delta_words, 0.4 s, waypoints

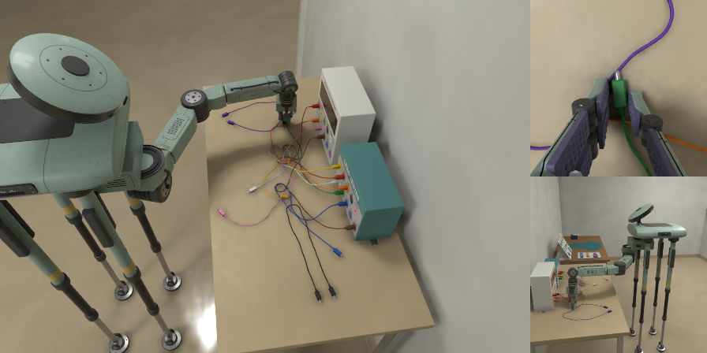R 91 1152 1286, 1 97 24, 100 -1 -3, 20. Base. Camera 1175, 0 77 64, 100 0 0

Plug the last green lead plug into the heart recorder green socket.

R left 1 down 1 near 18 tipaway 0 B500500500
